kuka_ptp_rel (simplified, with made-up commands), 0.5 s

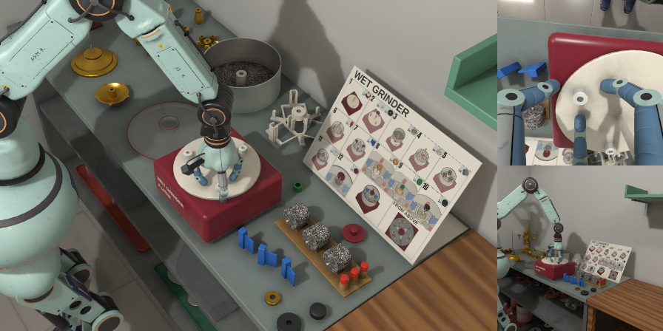R joints 36 34 112 6 30 -107, 366 -274 137, 0 0 -100, 42 91 0, 62, tips 0 -39 147, 34 19 146, -34 20 147. Torso joints 312. Base. Camera -229 -1202 1365, 41 55 -73, 81 -59 0

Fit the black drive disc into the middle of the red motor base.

PTP_REL {A1 9.03, A2 -2.31, A3 -2.35, A4 11.90, A5 2.92, A6 -9.12}
GRIP(62.2)
